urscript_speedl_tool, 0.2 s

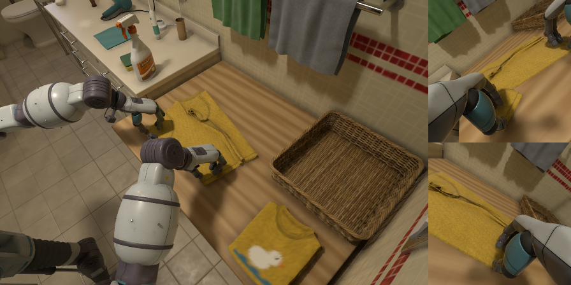R -78 741 443, 1 100 0, 87 -1 49, 28, tips 21 34 153, 30 82 155, 6 83 154. L -298 740 651, 0 100 -1, -87 -1 -49, 29, tips 22 -33 154, 30 -82 155, 6 -83 154. Base. Camera 771, -5 79 61, 100 7 0

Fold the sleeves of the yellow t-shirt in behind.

speedl(in_tool([0.000, 0.000, 0.015, 0.00, 0.00, 0.00]), a=5) # right
rq_move(194) # right
set_thumb([0.000, 0.000, 0.000]) # right
set_index([0.000, 0.000, 0.000]) # right
set_middle([0.000, 0.000, 0.000]) # right
speedl(in_tool([0.000, 0.000, 0.015, 0.00, 0.00, 0.00]), a=5) # left
rq_move(193) # left
set_thumb([0.000, 0.000, 0.000]) # left
set_index([0.000, 0.000, 0.000]) # left
set_middle([0.000, 0.000, 0.000]) # left
set_base([0.000, 0.000, 0.00])
